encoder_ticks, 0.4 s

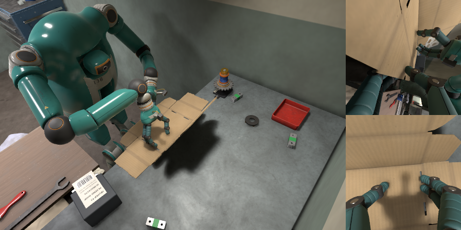R joints 74 44 -65 104 -129 93 -5, 515 -138 871, 36 -16 -92, -25 -97 7, 66, tips 0 -40 144, 12 43 146, -12 44 146. L joints 18 32 -37 118 -128 32 -22, 392 -26 851, 44 -84 -31, 15 -27 95, 1, tips 0 11 145, 12 -6 146, -12 -7 146. Torso joints 473. Base. Camera 896 -593 1614, -38 57 -72, 88 46 -10
2886,2550,1310,3229,583,3103,1995,66,0,-40,144,12,43,146,-12,44,146,2255,2410,1629,3386,592,2407,1793,1,0,11,145,12,-6,146,-12,-7,146,473,0,0,2048

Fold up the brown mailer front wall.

2893,2553,1310,3231,580,3101,1997,70,0,-46,146,12,41,146,-12,40,147,2258,2411,1635,3395,590,2415,1797,15,0,19,145,12,-16,146,-12,-16,146,470,0,0,2048
